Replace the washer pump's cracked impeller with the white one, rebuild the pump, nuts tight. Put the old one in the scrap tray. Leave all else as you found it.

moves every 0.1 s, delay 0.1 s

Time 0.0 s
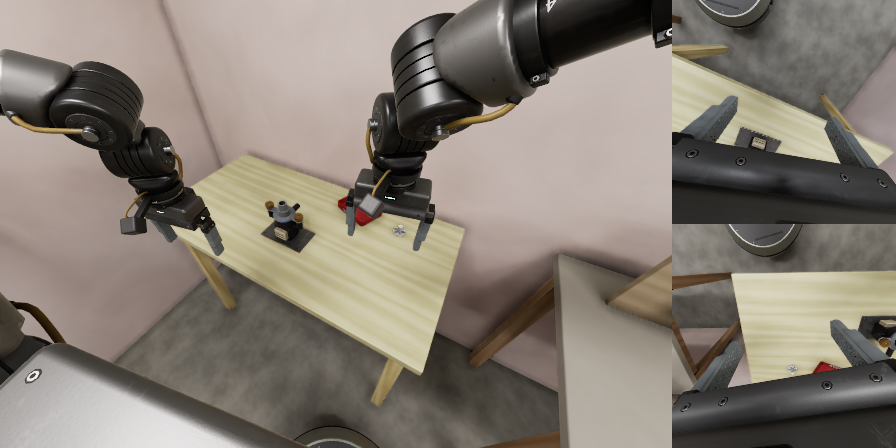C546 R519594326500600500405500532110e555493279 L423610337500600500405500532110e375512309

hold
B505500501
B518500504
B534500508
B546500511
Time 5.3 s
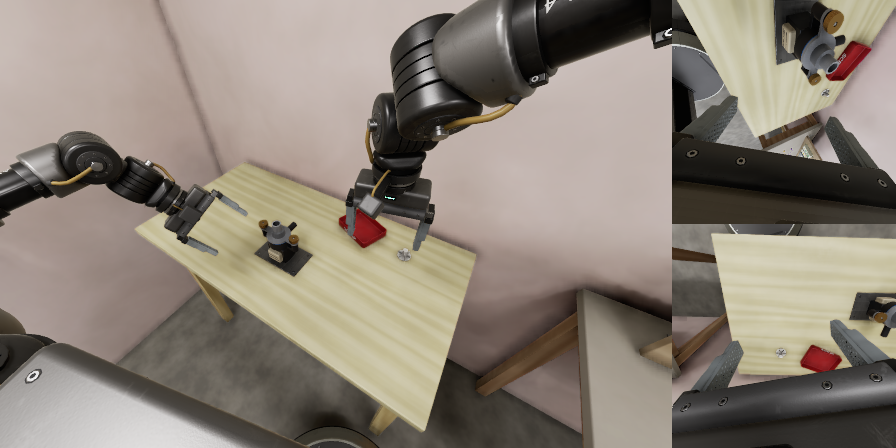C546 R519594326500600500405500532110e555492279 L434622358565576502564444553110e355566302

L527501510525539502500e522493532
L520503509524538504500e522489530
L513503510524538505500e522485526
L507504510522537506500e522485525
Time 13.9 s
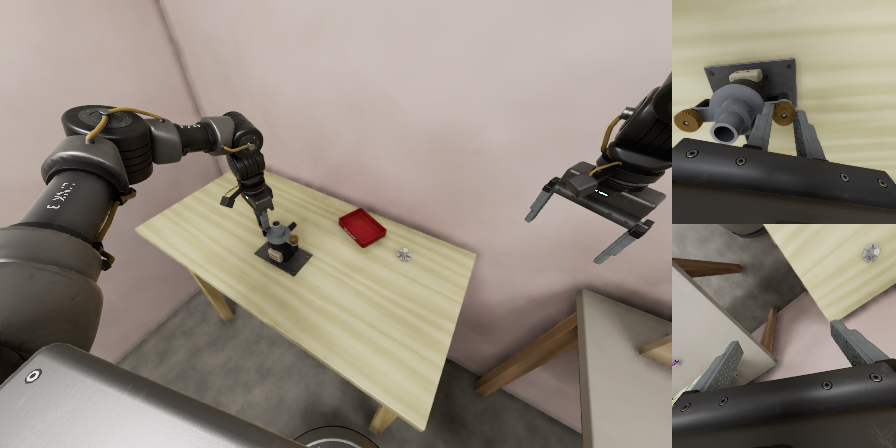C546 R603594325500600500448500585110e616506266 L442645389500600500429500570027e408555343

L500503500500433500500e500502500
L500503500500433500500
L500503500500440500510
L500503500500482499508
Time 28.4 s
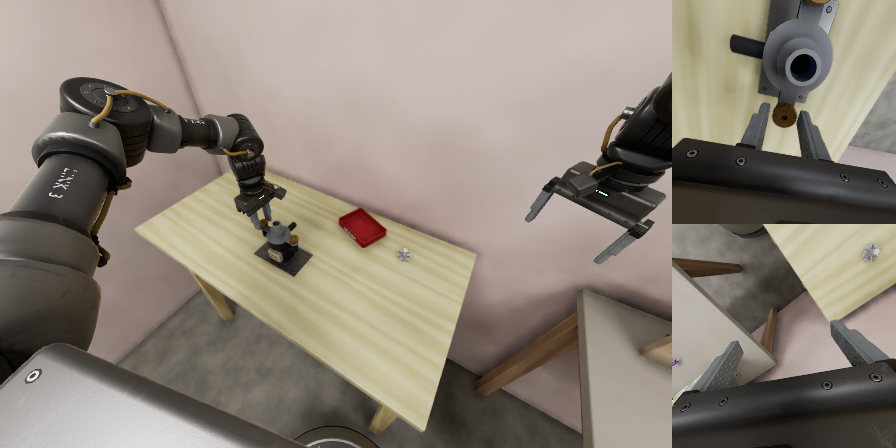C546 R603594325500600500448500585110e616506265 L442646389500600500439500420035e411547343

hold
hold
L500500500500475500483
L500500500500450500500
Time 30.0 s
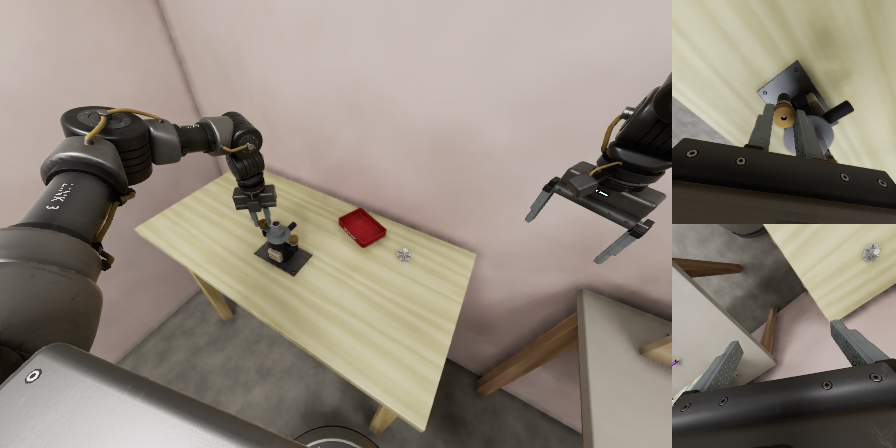C546 R603595325500600500448500585110e616506265 L442646389500600500597500523025e408556343

L500499500500433500500
L500499500500432500500e501497499
L500499500500433500500e500498500
L500499500500433500500e500498500
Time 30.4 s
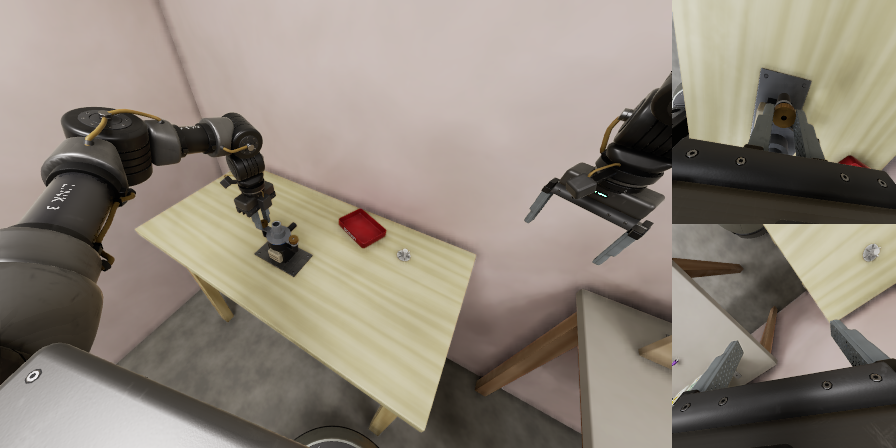C546 R603595325500600500448500585110e616506265 L442646389500600500543500590025e408556343

L500499500500433500500e500499500
L500499500500432500500
L500499500500433500500e502498499
L500499500500433500500
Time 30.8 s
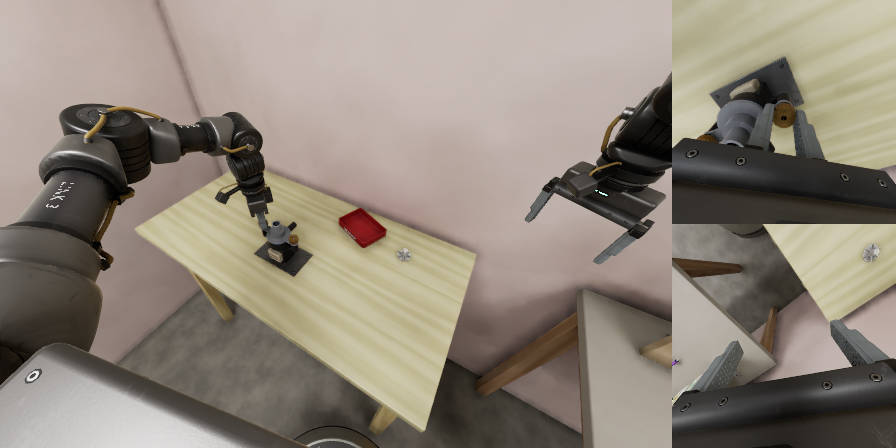C546 R603595325500600500448500585110e616506265 L442646389500600500456500590025e408555343

L500499500500433500500e502496500
L500499500500433500500
L500499500500433500500
L500499500500440500510
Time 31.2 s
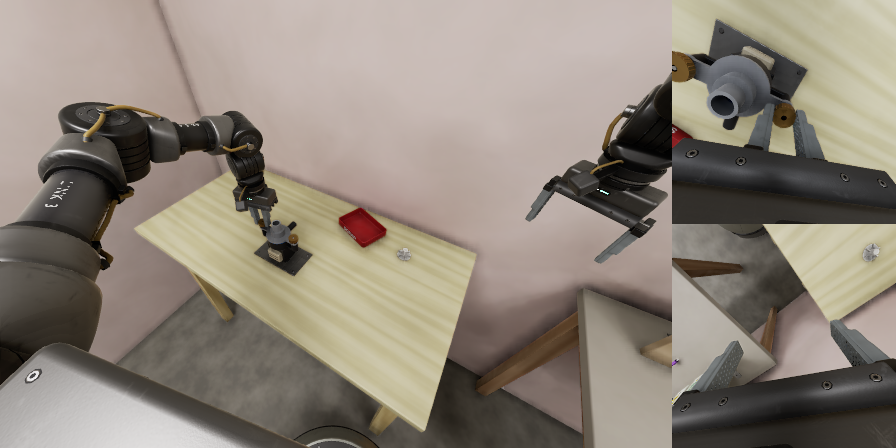C546 R603594325500600500448500585110e616506265 L442645389500600500402500522025e408555343

L500499500500480500500e500501500
L500499500500526500500
L501500500500555500500
L500501499500561500500
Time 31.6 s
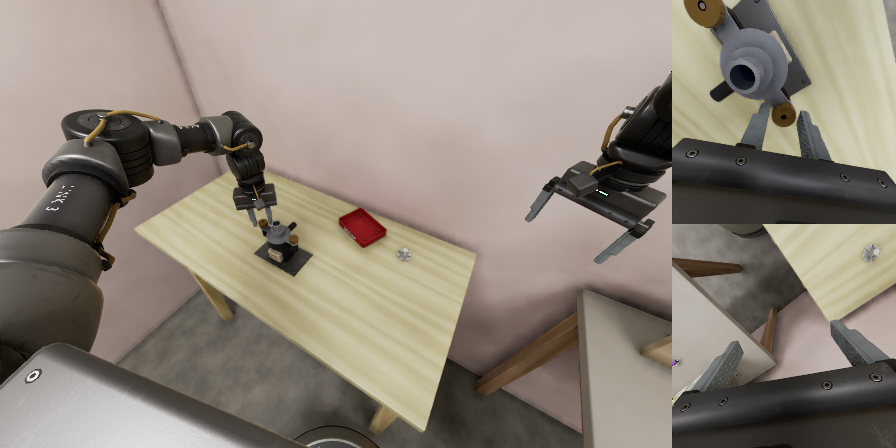C546 R603594325500600500448500585110e616506265 L442645389500600500401500490035e408556343

L500500499500562500500e502488500
L500500500500563500500
L500499500500563500500
L500500500500562500500
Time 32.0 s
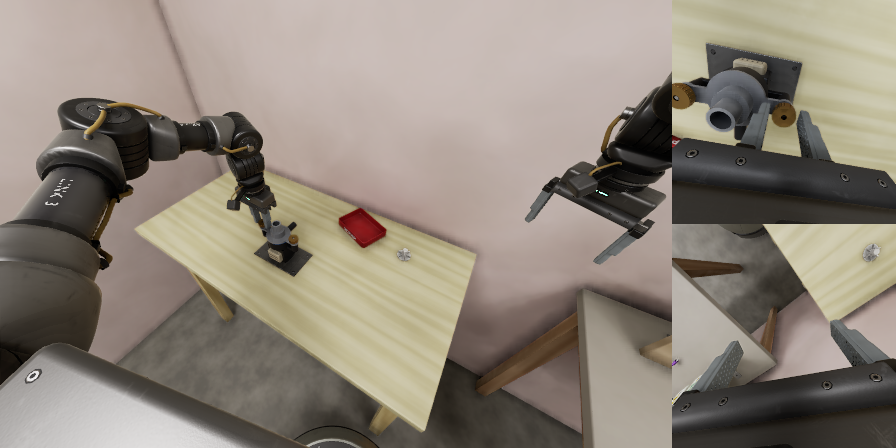C546 R603594325500600500448500585110e616506265 L442645389500600500425500566035e409552343

L500499500500561500500
L500500500500562500500e502494500
L500500500500562500500e500499500
L500500500500563500500e499502500
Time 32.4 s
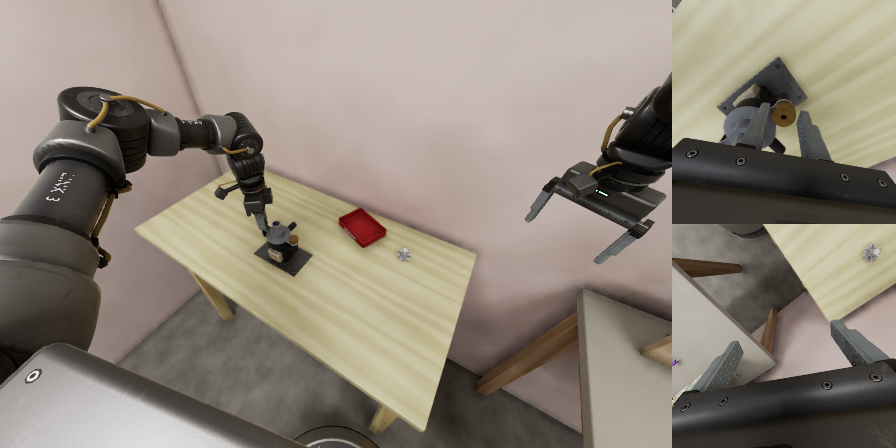C546 R603594325500600500448500585110e616506265 L442645389500600500497500600035e410549343

L500499500500561500500
L500500500500561500500e500500500
L500500500500562500500
L500500499500555500483e499503500
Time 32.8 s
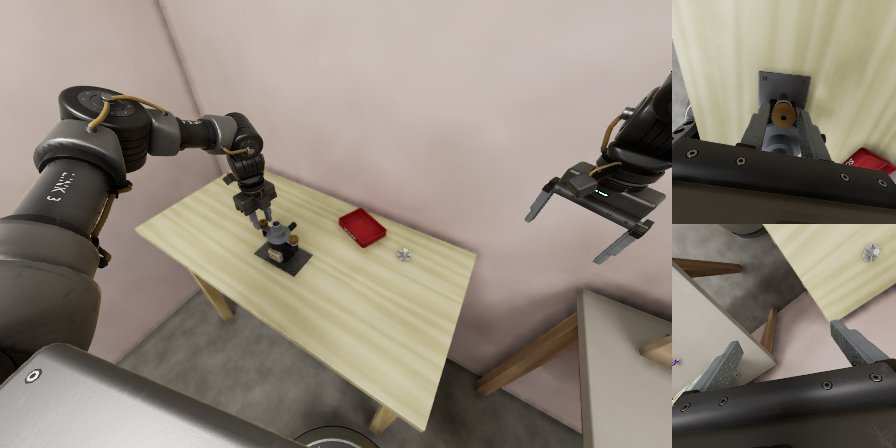C546 R603595325500600500448500585110e616506265 L442645389500600500572500569035e410549343

L500499500500516500500
L499500500500473500500
L500500500501445500500
L500500500501438500500
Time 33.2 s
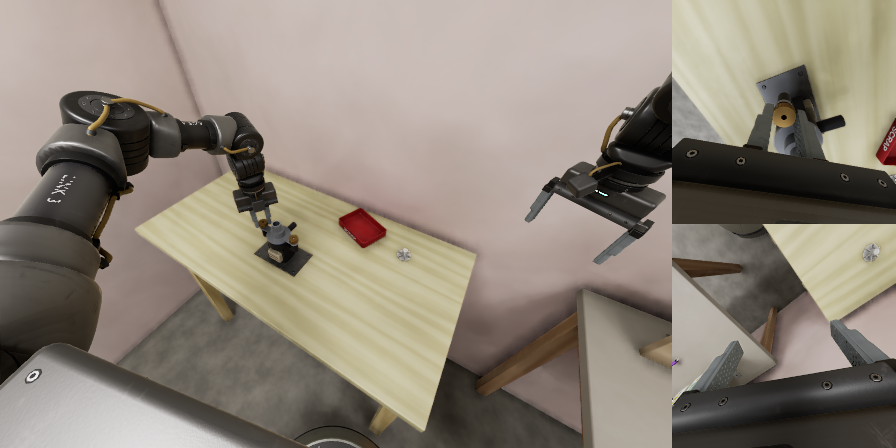C546 R603595325500600500448500585110e616506266 L442645389500600500589500546027e409552343

L500500500500436500500
L500500500500437500500e499504500
L500500500500438500500
L500500500500439500500e501498500
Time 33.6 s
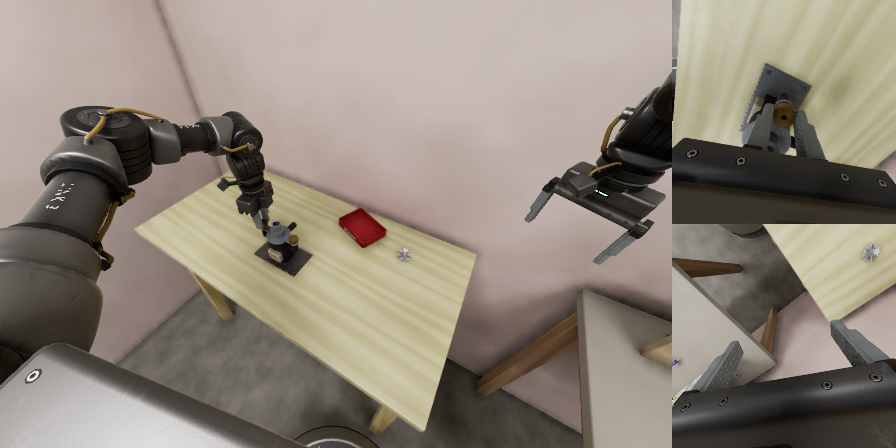C546 R603595325500600500448500585110e616506265 L442645389500600500525500597026e408555343

L500500500500438500500e501498500
L500500500500438500500e502497500
L500500500500438500500e501500500
L500499500500439500500e500500500
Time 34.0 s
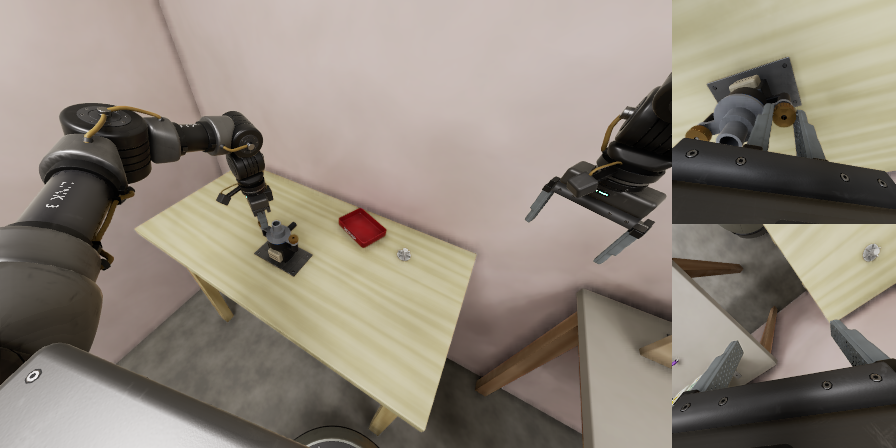C546 R603594325500600500448500585110e616506265 L442645389500600500446500584026e408555343

L500499500500438500500e500499500
L500498500500438500500e499499500
L500497500500438500500
L500497500500441500500
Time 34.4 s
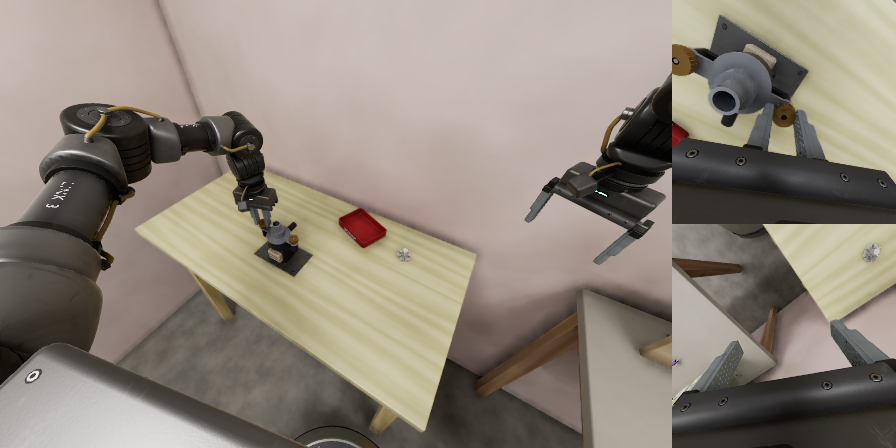C546 R603595325500600500448500585110e616506265 L442645389500600500402500518026e408555343

L500497500500461500500
L500499499500483500490
hold
hold
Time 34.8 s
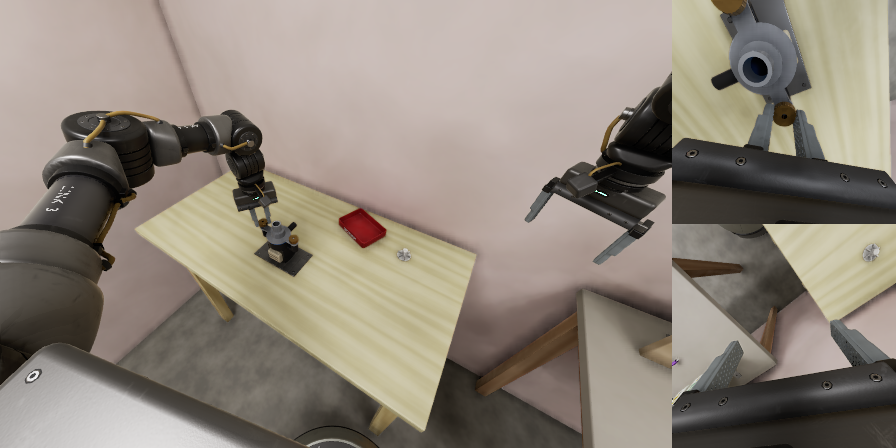C546 R603595325500600500448500585110e616506266 L442645389500600500407500463026e407557343

hold
hold
L500494499e499491500
L499488499500502500500e499486499
L494485500500514500500e497481498
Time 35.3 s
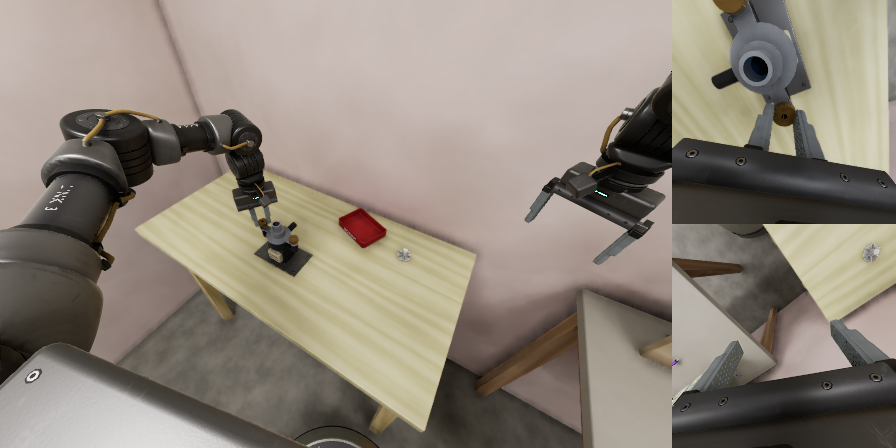C546 R603595325500600500448500585110e616506265 L442644389500600500407500463025e407557343

L486488500500528500500e492484496
L474495501500544500500e486488494
L464504501500553500500e483494493
L460512502500559500500e482501493
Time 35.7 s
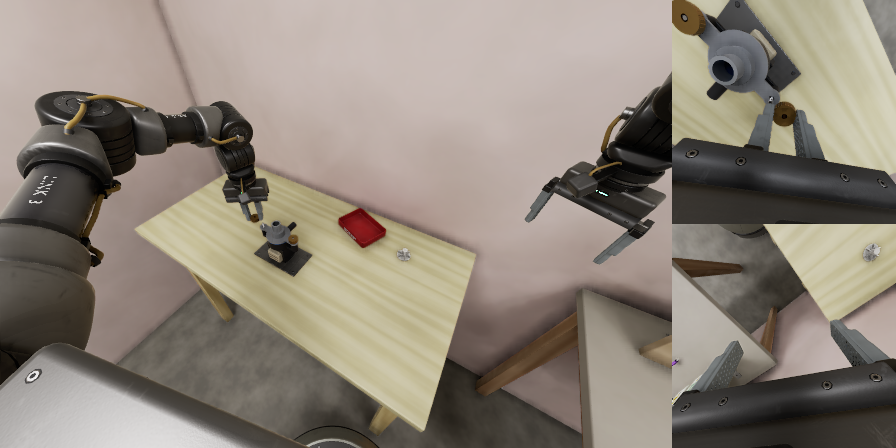C546 R603595325500600500448500585110e616506266 L435640389500600500400500505025e404550342

L460516502500559500500e485503494
L465521502500561500500e487507495
L470524502500561500500e490515497
L478529501500561501500e495522499
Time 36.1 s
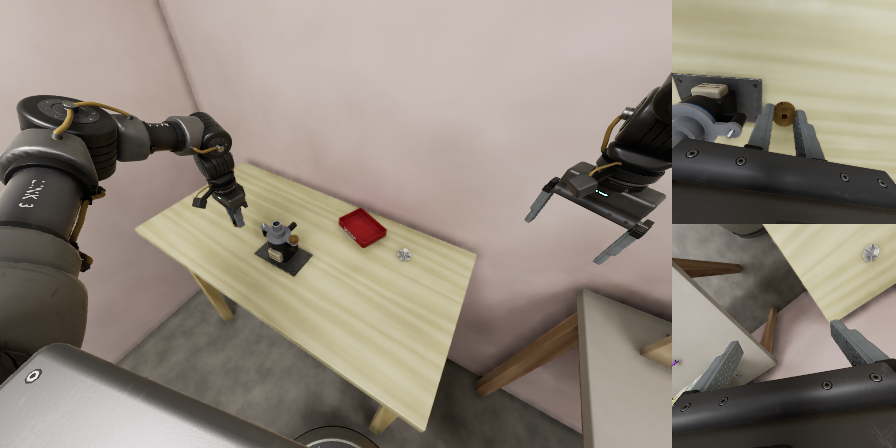C546 R603594325500600500448500585110e616506265 L421647390501600500433501574025e399551339

L482534501501561501500e497523500
L487538500501560500500e500524501
L491538500500558500500e505524501
L495535499500550500500e507523503
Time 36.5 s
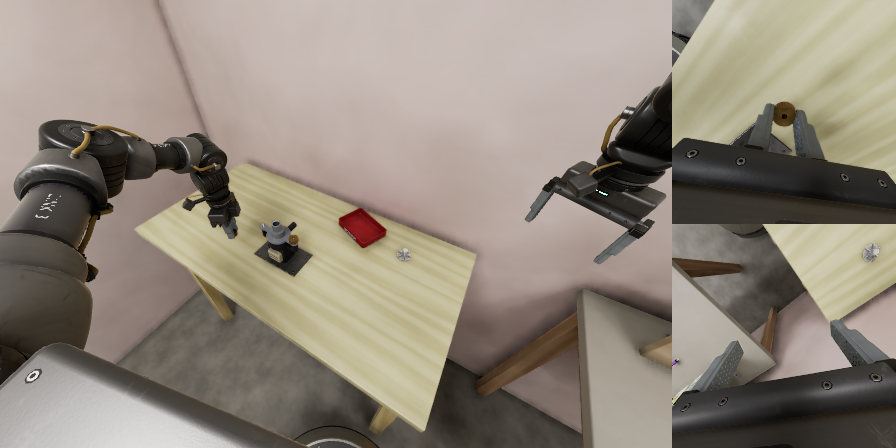C546 R603595325500600500448500585110e616506265 L414661391500600500507500600025e397560339

L498529500500541500500e507522501
L500520501501524500500
L500514500
L500507500
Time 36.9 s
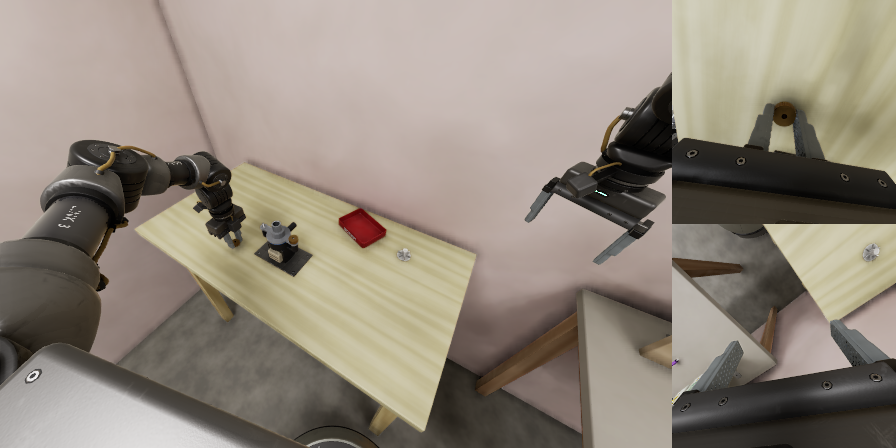C546 R603595325500600500448500585110e616506265 L413671391500600500552500586025e400568340

hold
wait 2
L500500499500500500519
hold
hold
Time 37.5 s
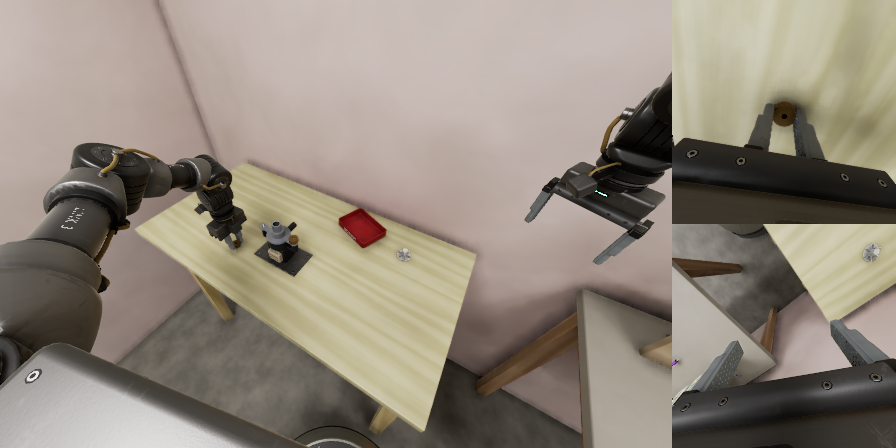C546 R603595325500600500448500585110e616506265 L413672391500600500552500585025e400570340

hold
hold
hold
L500496500
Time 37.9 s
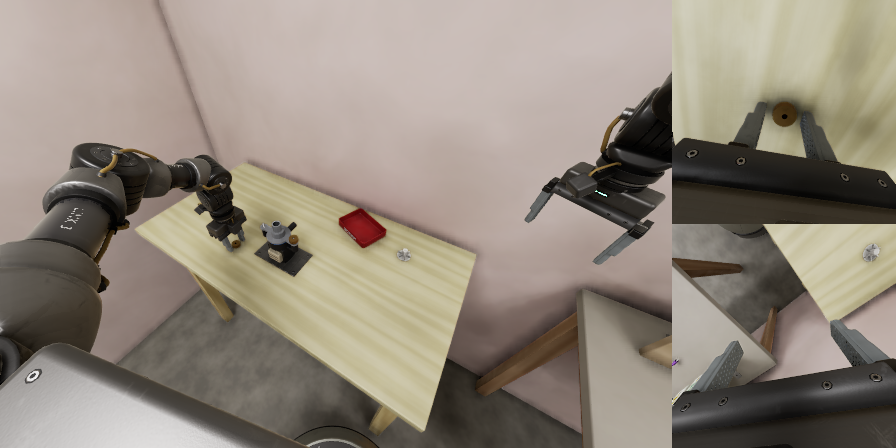C546 R603595325500600500448500585110e616506266 L413672391500600500552500585044e400570340

L500490500
L501480500500509500500
L503469499500526500500
L509461498500542500500e492472499
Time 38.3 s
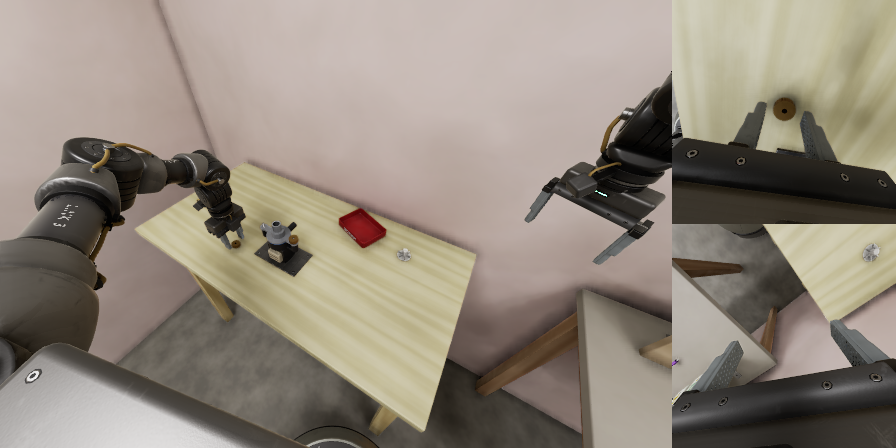C546 R603595325500600500448500585110e616506265 L413668391500600500558500581044e399567339

L515459495499553500500e494473499
L522461493499559500497e495475499
L527464491500560500500
L532467490500560500500e503477500
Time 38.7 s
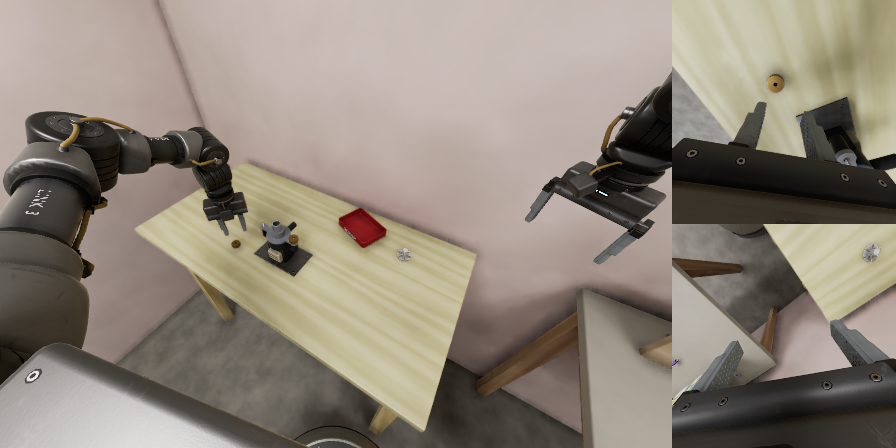C546 R603594325500600500448500585110e616506266 L420652389500600500597500524042e396556339

L536470488499560500500e508480502
L541473487499561500500e512479503
L544475486500560500500e517476504
L545477485500560500500
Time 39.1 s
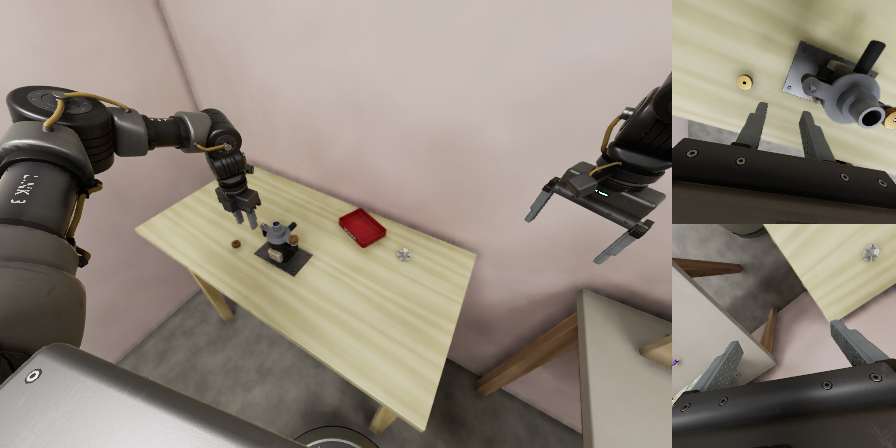C546 R603595325500600500448500585110e616506266 L434641384500600500585500447041e399548339

L545480485499560500500
L544484486499560500500
L542489486499560500500e524491506
L537494488500559499500
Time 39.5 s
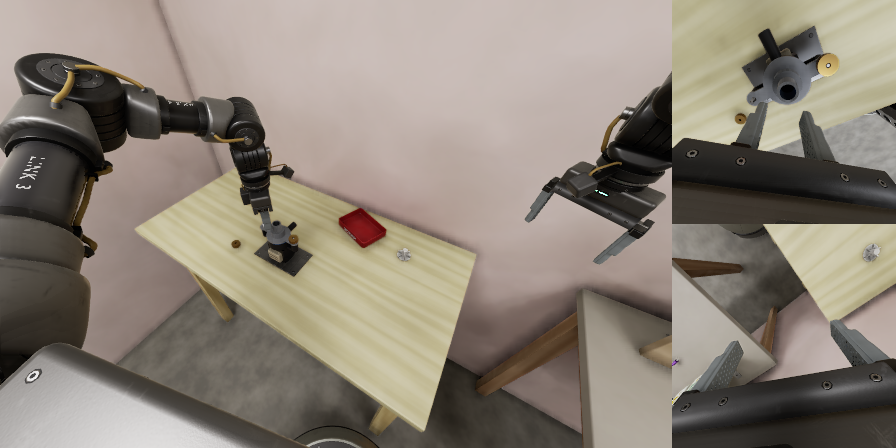C546 R603595325500600500448500585110e616506266 L451633378500600500520500402041e408539341

L534500489500559499500
L529507490500560500500
L524516492500560500500
L517523494500553500500
